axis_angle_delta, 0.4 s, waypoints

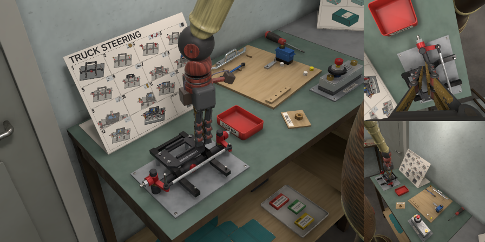R 450 333 960, 0 -1 -100, -98 21 0, 7. Base. Camera -200 773 1621, 68 -40 -61, -55 -83 -7

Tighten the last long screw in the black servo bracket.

position: 0.5 0.1 0.0; rotation: 0.00 0.01 1.00 40.5; gripper: 1.3
base: 0.0 0.0 0.0
